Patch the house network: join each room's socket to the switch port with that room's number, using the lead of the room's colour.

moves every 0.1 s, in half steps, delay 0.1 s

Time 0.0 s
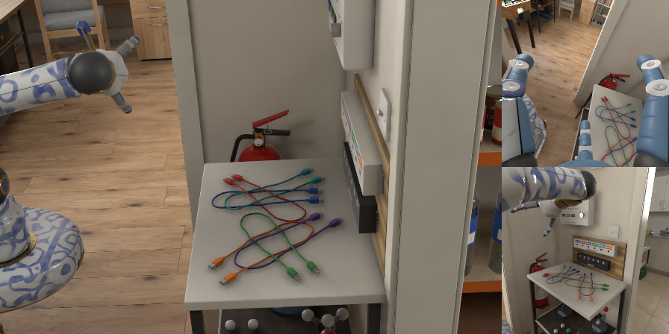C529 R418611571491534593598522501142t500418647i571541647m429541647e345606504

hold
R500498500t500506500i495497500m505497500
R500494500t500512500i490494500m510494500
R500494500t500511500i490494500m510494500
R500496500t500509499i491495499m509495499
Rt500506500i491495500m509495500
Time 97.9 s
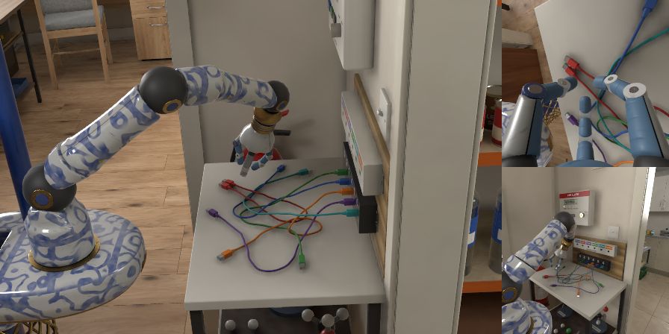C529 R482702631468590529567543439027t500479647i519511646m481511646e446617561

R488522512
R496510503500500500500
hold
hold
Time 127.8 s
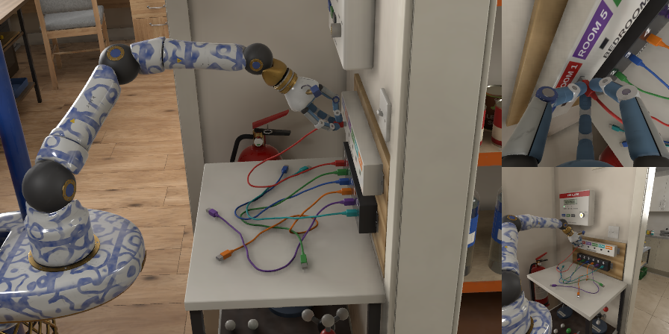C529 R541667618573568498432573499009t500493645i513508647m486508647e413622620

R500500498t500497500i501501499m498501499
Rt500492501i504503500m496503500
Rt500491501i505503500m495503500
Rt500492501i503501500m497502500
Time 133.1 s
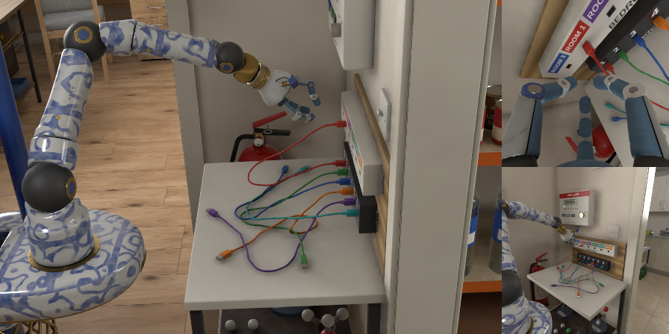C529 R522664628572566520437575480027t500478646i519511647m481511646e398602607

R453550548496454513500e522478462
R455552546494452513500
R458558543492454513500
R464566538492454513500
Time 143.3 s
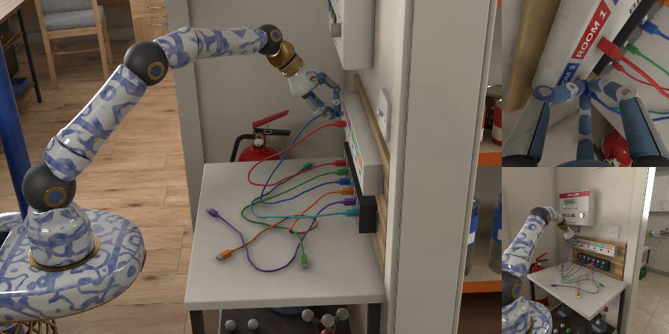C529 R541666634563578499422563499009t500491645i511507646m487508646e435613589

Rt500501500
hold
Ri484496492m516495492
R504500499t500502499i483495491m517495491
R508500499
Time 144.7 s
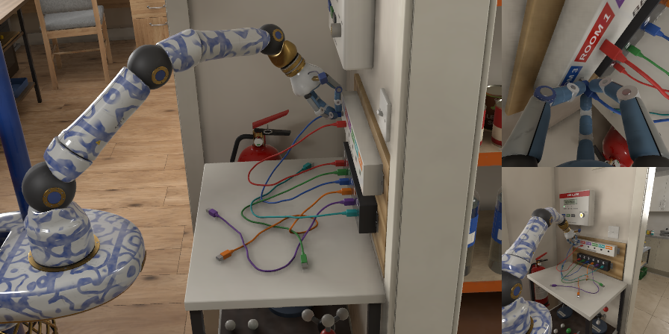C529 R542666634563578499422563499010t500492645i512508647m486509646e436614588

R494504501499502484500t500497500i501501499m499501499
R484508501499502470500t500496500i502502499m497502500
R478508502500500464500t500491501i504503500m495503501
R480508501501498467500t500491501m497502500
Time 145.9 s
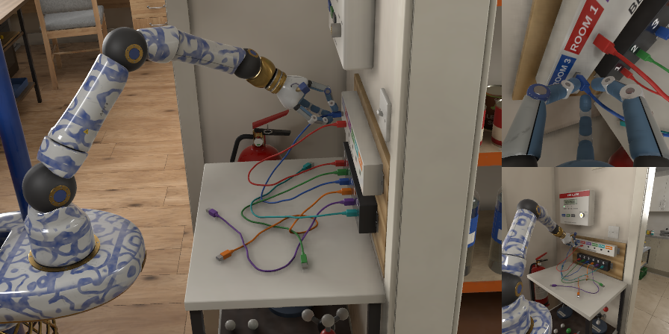C529 R538668634582558500442582499018t500484647i515509646m484509646e423605592

Rt500505500m503498500
Rt500500499i496498500m504498500
Rt500499499i496498500m504498500
Ri500500499m504498500
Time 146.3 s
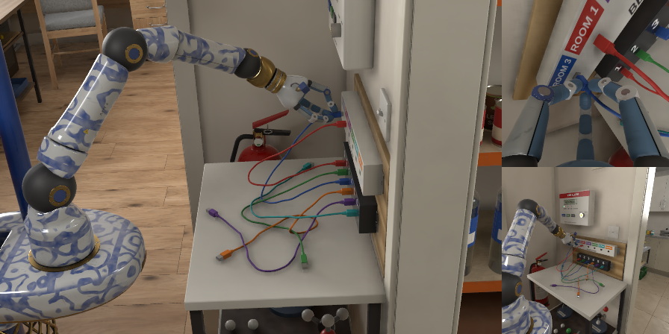C529 R538668634582558500442582499011t500486647i511507647m488507646e423605592

Rt500506498i493496496m506496497
hold
R506496501t500507498i492495496m506496496
R512494500t500507497i491495495m507496495
R516496499
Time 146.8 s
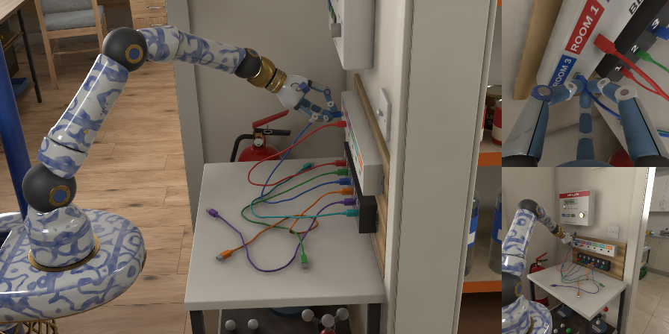C529 R539668634582558500442582499007t500489646i510507646m490507646e424605592

R520496499t500503498i494495497m505496497
R522498498i494494497
R524500498
hold
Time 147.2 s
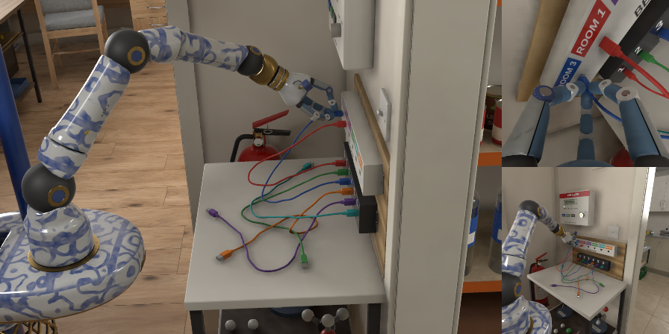C529 R541667634581558499442581499007t500492644i509509646m490509646e426606592

Rt500501500
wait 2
R520500497
R524500496
hold
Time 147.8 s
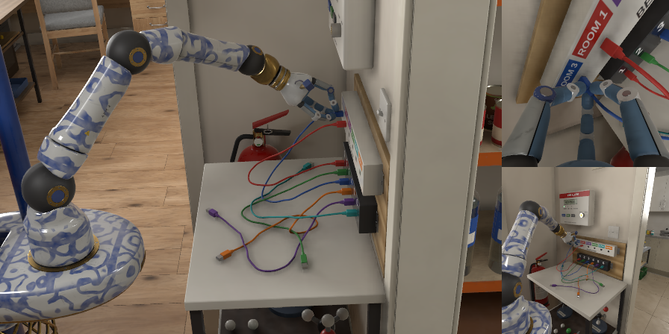C529 R541667634581558499442581499008t500493644i509511646m490511646e426607592

hold
hold
R510502498
R502500500i493492497m506493497
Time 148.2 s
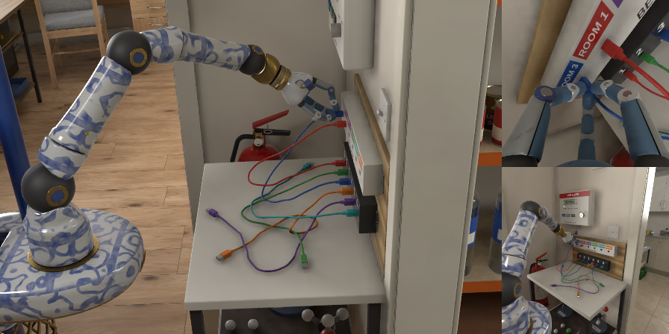C529 R541667634581559500441581499008t500493644i509511646m490511646e426607592

R502500500t500497501i497494498m502495498
Rt500491502i504498500m496499500
Rt500487502i508501500m492501500
Ri509501501m492502501
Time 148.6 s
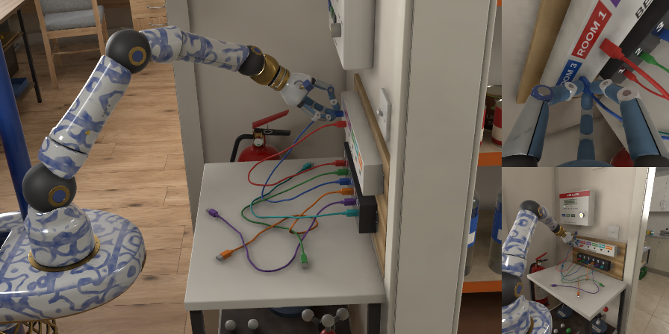C529 R541667634581558500442581499016t500484646i513510646m486509646e425606592

R502500500i508501501m494502501
Ri503501500m497501500
Rt500499500m499500500
R498496500
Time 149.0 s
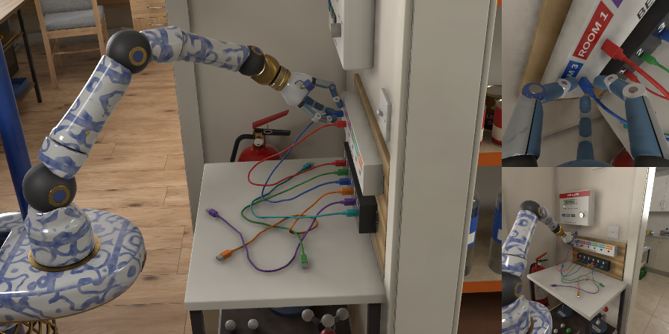C529 R541667634582558500442582499027t500479646i519511647m481511646e425606592

R486480498500502500500
R470464491500506502500
R456454467501518504500
R450458441499532506500
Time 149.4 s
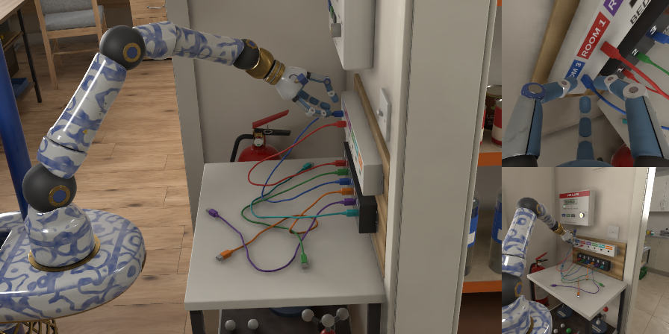C529 R535660631581559495441581503027t500479646i519511646m481511646e420601589

R457480424499540508500
R470504416501544508500
R480518414504546510500
R485520417504548510500
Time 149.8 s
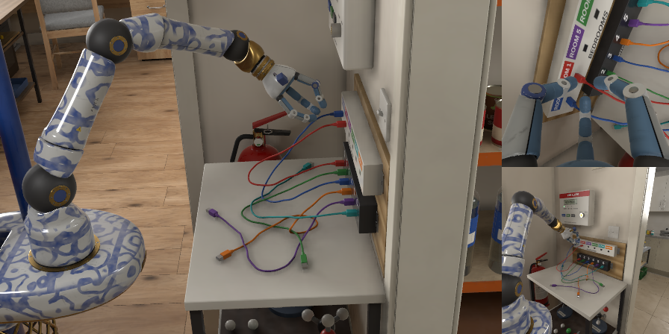C529 R528659615574562474441578520027t500479646i519511646m481511646e417598588

R485526419504550510500
R486534425504550510500
R487544431505552507500e529526520
R490550437505550507500
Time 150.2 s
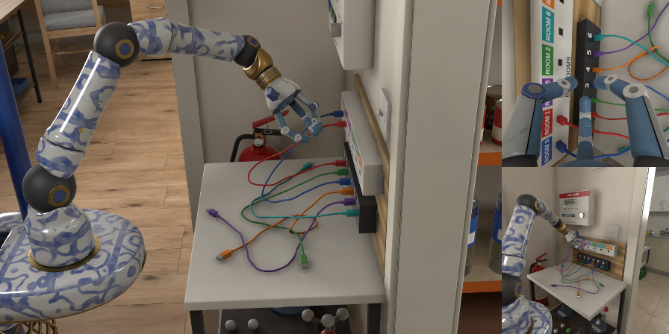C529 R524665598556568453448573544027t500479646i519511646m481511646e420601588

R490554441505550507500
R490558441507550507500
R491560443507548505500
R490560441507548503500
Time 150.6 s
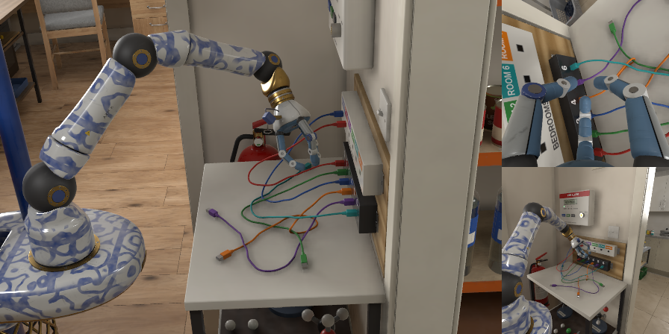C529 R521678584531573439466568565027t500479646i519511646m481511646e429608591

R490560437509546503500
R487562431509546503500e544532473
R486564425509544503500e546528456
R488562425508538501500e541522451
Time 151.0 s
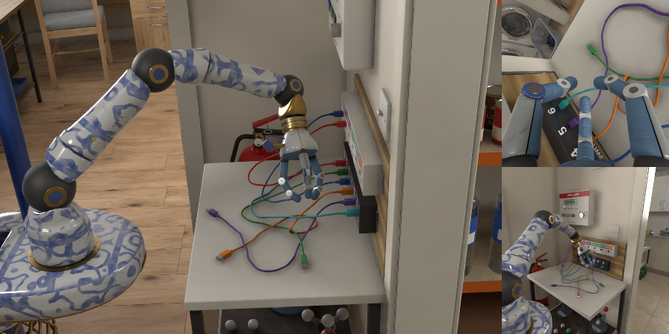C529 R518692569508577437490564576027t500479646i519511646m481511646e438616588

R488558435506528501500e531518452
R490554451502516500500e522514462
R495542468500506500500e515510479
R497532484e509508492
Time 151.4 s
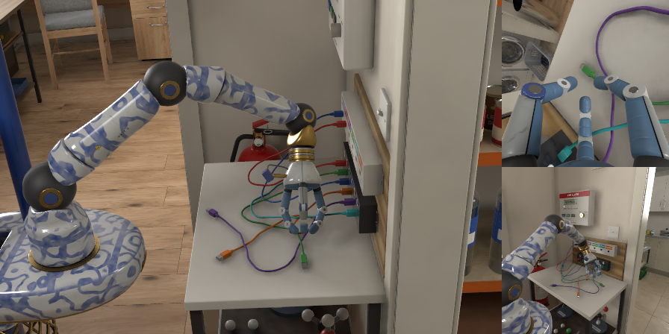C529 R515706556496579439504561579027t500479646i519511646m481511646e446621577

R499518494e504506499
Rm501500500
hold
hold
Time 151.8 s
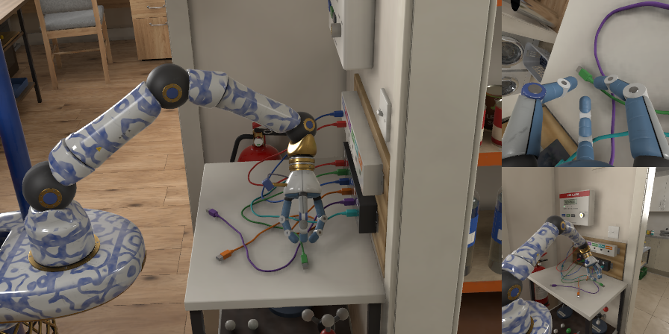C529 R515708555496579439504561579027t500479646i519511646m481511646e447621577

R498504488506496499500
R497510478512490498500
R496514476516486499500
R497518480518484499500
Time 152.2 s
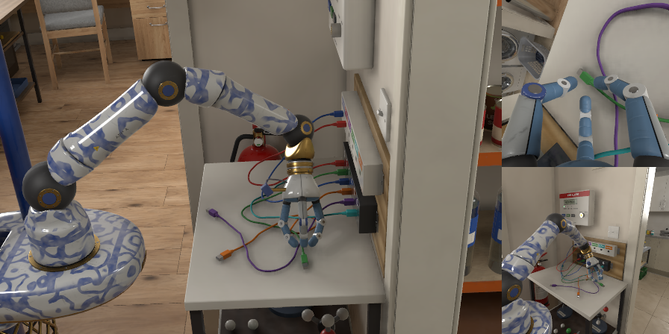C529 R514710552500584445499555584027t500479646i519511646m482511646e445617572

R499522482514488500500
R499520484508494501500
R500518488
R501512492
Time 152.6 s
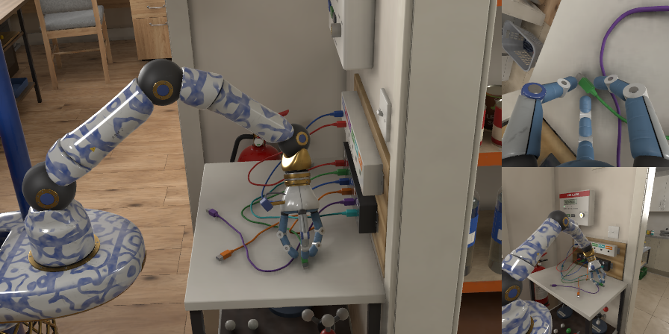C529 R514714549503587451494549587027t500479646i519511646m482511646e444616569

R501506496
hold
R500500500
Rt500502500i498499500m502499500
Rt500504500i496498500m504498500
Rt500504500m504498500
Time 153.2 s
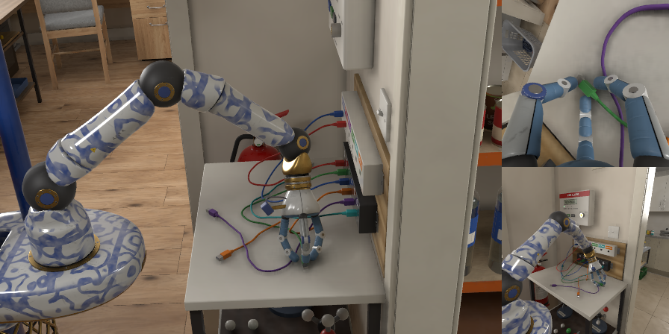C529 R515716548503587451494549587023t500480646i517510647m483510647e445616568

Rt500504500i496497500m504498500
Rt500504500i496497500m504497500
Rt500504500i496497500m504497500
Rt500504500i500500499m500500499
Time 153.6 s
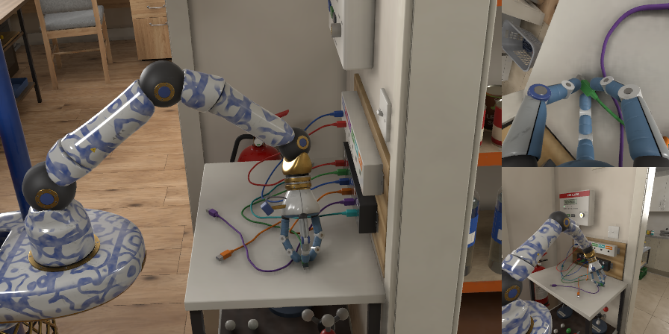C529 R515716548503587451494549587014t500486646i514507647m486507647e445616568

Rt500504500i500501499m500501499
Rt500504500
Rt500505500
Rt500501499i496498498m504498498
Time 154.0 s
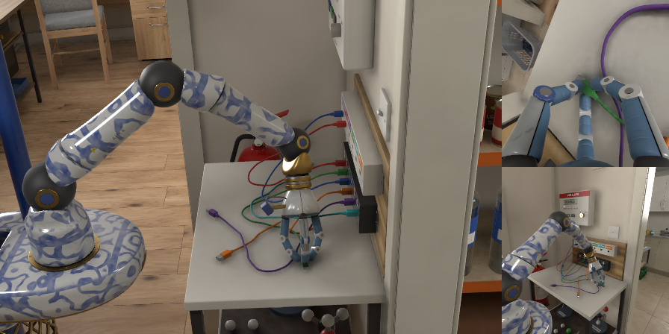C529 R515716548503587451494549587013t500490647i515508646m486508646e445616568

Rt500503497i492495496m508496496
Ri492495496
Rt500504498i492496496m508497497
R498498500i490497496m509497496
